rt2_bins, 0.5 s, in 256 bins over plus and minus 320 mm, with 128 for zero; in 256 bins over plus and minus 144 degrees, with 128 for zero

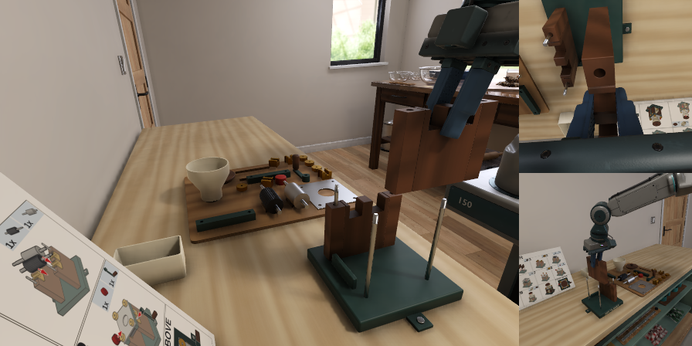R 524 123 254, 33 -1 -95, 3 100 0, 20. Base. Camera 824 374 342, -25 -89 -39, -95 30 -6

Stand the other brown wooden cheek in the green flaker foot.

0 126 131 127 128 128 128 232 128 128 128
